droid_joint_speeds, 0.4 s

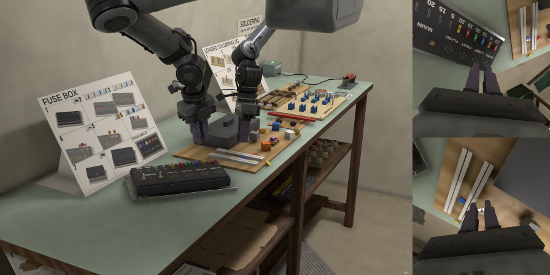R joints 59 48 -112 114 -43 -31 -76, 271 -175 62, 0 17 -98, 62 -77 -14, 18. L joints 75 45 -119 128 -47 -28 -49, 263 125 155, 0 -26 -97, -48 -85 23, 14. Torso joints 631. Base. Camera -436 1377 649, 45 -83 -33, -88 -48 1

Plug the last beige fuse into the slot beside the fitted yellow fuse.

[-0.29, -0.06, 0.37, 0.06, 0.19, 0.11, 1.60, 0.85, -0.26, 0.42, -0.06, 0.13, 0.69, 0.11, -0.17, 0.85, 0.002, 0.000, 0.000, 0.000]
